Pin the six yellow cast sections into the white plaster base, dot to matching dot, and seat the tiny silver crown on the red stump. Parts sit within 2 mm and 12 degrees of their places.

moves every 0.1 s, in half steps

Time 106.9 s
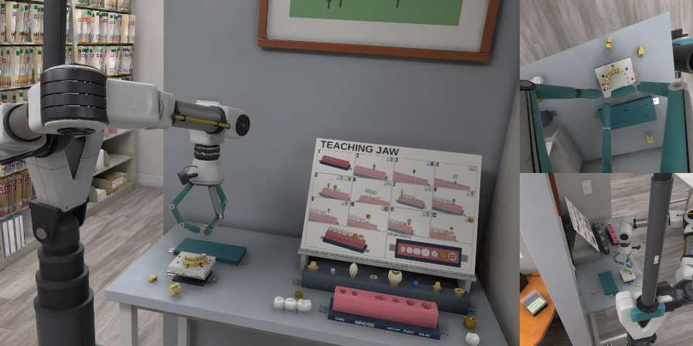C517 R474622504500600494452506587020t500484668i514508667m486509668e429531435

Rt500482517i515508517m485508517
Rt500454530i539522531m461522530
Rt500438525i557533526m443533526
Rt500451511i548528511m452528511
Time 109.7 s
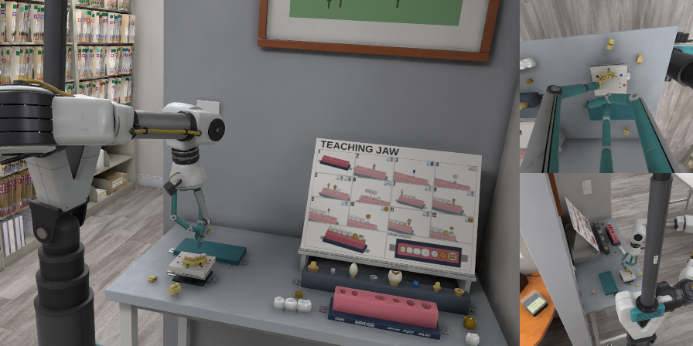C517 R467621501510598515429496570037t500478699i472484672m482510700e414537420

R425508470547426459500i497498492
R425518470547428453500i497498492e283608418
R428528471542432448500i497498492
R431534474540438447500i498499492
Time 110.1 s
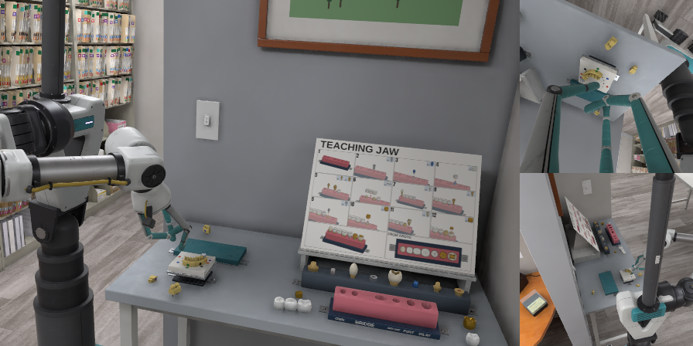C517 R455623498522585548406505534040t500478699i468482661m482510700e379555404

R437542476534444445500i498499492
R444550479531452447500i498499492
R449556479527458448500i498499491
R460564483521468455500i499499492
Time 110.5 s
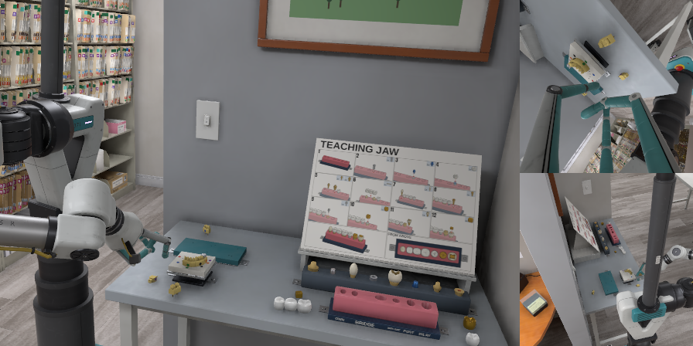C517 R446631495528566570405529510042t500478699i466480649m482510700e351566403

R470570487515478465500
R481564493508486479500i500500498
R490550498504494489500
R496530502
